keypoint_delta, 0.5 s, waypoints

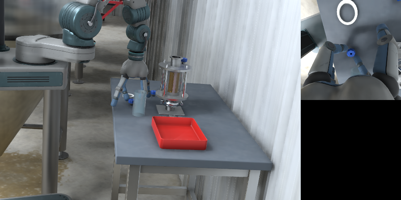R -18 551 1677, 0 100 0, 76 0 -65, 31, tips 0 -25 157, 99 0 155, 0 26 157, -99 0 155. Camera 577, 3 31 95, 100 -10 0

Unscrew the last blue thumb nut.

R500486499494500507507500496t500495500i524500484m500504500r476500484
